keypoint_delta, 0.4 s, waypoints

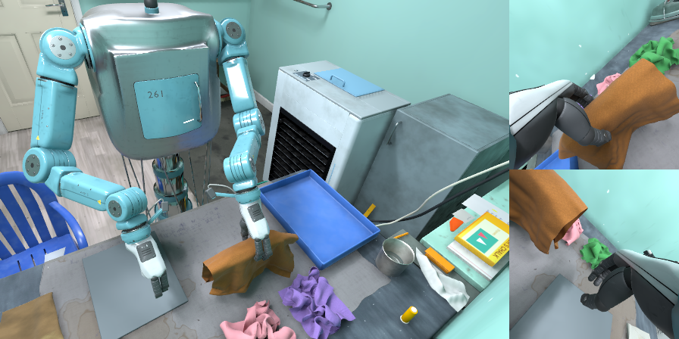R -181 710 384, 0 100 0, 53 0 -85, 28, tips 15 25 124, 21 68 126, 4 68 125. L 55 654 461, 2 100 -3, -55 3 83, 49, tips 16 -12 125, 21 -76 125, 5 -77 126. Base. Camera 814, 6 64 77, 100 -9 0

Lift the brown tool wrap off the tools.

R499500500499500503503500496t500500500i500501499m500500500 L518499470516499478485501521t501483498i499510499m500506498 B500500500
